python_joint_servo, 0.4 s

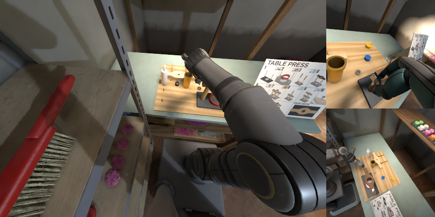R joints -7 -13 11 118 -37 59 101, 431 34 988, 23 13 -96, 46 -89 -1, 5, tips 13 27 104, 14 51 105, 5 38 53. Torso joints 437. Base. Camera 6 167 1393, 51 6 -86, 12 -99 0
arm.servo_j([-0.119, -0.219, 0.197, 2.067, -0.645, 1.027, 1.769])
arm.gripper.move(0.005)
arm.move_thumb(0.013, 0.027, 0.104)
arm.move_index(0.014, 0.051, 0.105)
arm.move_middle(0.005, 0.038, 0.053)
torso.move(0.437)
base.move(0.000, 0.000, 0.000)

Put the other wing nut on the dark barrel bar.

arm.servo_j([-0.038, -0.175, 0.106, 1.957, -0.648, 1.065, 1.696])
arm.gripper.move(0.000)
arm.move_thumb(0.014, 0.038, 0.101)
arm.move_index(0.015, 0.041, 0.102)
